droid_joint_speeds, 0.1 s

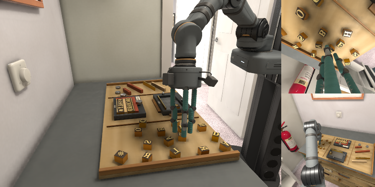R joints -53 10 56 74 5 46 20, 490 525 858, 1 28 -96, -2 -96 -28, 40. Torso joints 754. Base. Camera 568 1026 1182, 10 -92 -37, -99 -10 -3

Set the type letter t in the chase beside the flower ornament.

[0.00, 0.01, 0.04, 0.04, 0.06, -0.10, -0.02, 0.69, 0.000, 0.000, 0.000, 0.00]
